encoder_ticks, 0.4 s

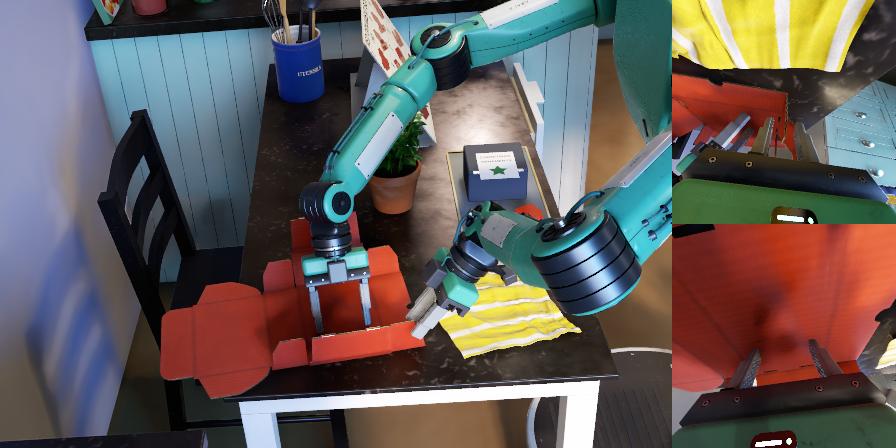R joints 77 -8 -108 45 114 -53 -55, 651 182 18, -7 41 -91, -99 -17 0, 72. L joints 84 50 -121 125 23 -70 108, 525 242 57, 61 10 -79, -15 99 0, 31. Torso joints 644. Base. Camera 558 1400 1043, 6 -83 -56, -100 -2 -8
2921,1958,818,2564,3341,1442,1419,72,2998,2615,667,3468,2310,1249,3273,31,644,0,0,2048

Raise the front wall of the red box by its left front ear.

2904,1939,818,2525,3345,1436,1402,73,2993,2602,664,3440,2311,1267,3274,22,642,0,0,2048
